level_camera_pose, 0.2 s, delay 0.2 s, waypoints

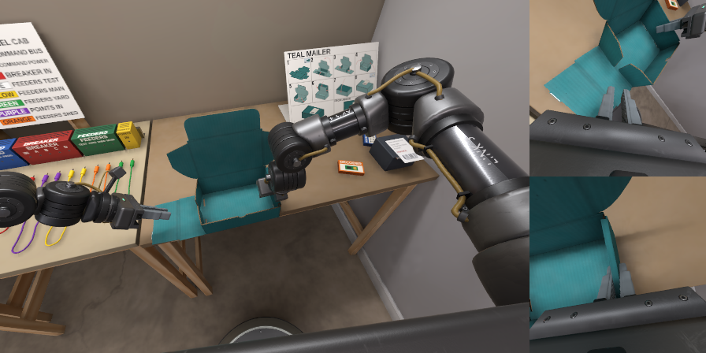R 25 566 410, -12 89 44, 97 0 26, 9. L -277 526 302, 64 71 29, 68 -35 -65, 14. Base. Camera 613, 0 77 64, 100 0 0
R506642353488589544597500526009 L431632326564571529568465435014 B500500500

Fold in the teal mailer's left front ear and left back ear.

R506642353489589544597499525006 L423634322561571536578452461009
